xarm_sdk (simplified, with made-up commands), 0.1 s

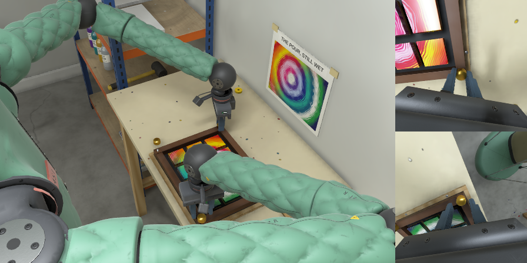R 490 -30 75, 0 -1 -100, -96 27 0, 38. L 748 261 47, 0 0 -100, 40 92 0, 23. Base. Camera 144 -590 1029, 37 61 -70, 85 -52 -1
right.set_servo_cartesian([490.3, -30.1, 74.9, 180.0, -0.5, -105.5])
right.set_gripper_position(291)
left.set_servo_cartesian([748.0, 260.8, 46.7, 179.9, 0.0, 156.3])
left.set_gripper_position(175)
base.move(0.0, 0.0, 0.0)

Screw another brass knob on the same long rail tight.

right.set_servo_cartesian([490.9, -30.1, 59.7, 180.0, -0.4, -105.5])
left.set_servo_cartesian([748.2, 261.0, 47.1, 179.9, 0.0, 156.2])
left.set_gripper_position(0)
